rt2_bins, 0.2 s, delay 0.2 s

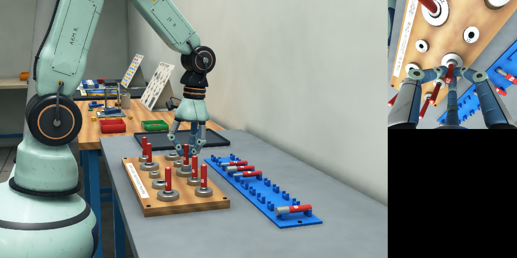R 309 50 71, -11 1 -99, 99 1 -11, 9, tips 0 -19 144, 8 4 145, -8 5 145. Base. Camera 7 -1081 380, 26 94 -20, 96 -27 0

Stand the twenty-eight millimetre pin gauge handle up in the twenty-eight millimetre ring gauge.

0 128 128 127 128 128 128 255 128 128 128 128 128 128 128 128 128 128 128 128
